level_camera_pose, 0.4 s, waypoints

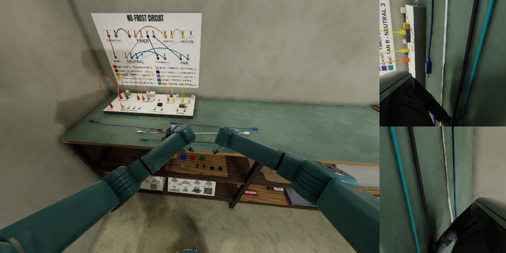R 275 512 441, 70 71 -6, 8 0 100, 1, tips 15 35 124, 16 59 125, 7 44 65. L -133 511 480, -70 71 7, -10 1 -99, 0, tips 14 -35 125, 16 -57 126, 6 -44 71. Base. Camera 525, 0 66 75, 100 0 0
R569628360570571494508500600001t500500500i500500500m500500500 L467628370430571507490501401000t500500500i500500500m500500500 B500500500

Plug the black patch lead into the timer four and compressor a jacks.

R569628360570571494509500600000t500510497i501491497m500500498 L467628370430571507490500400000t502483495i503517494m500500496
